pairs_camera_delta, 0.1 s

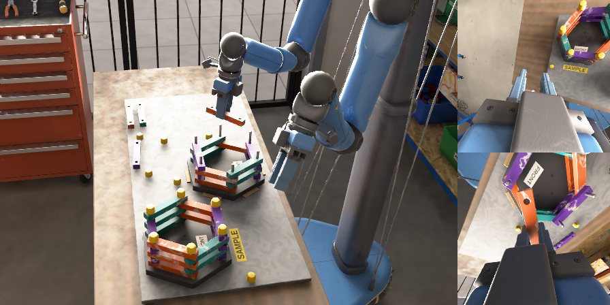R -18 -123 1693, -14 82 55, -50 42 -76, 21. L 111 66 1217, -37 91 17, -21 -26 94, 32. Base. Camera 2020, 4 -78 -62

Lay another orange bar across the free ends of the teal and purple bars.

R: position x=+20 y=+8 z=+8 rotation rx=+1.4 ry=-5.3 rz=-4.5 grip=-21 | L: position x=+0 y=+0 z=+0 | base forward=+0 left=+0 turn_left=+0.0
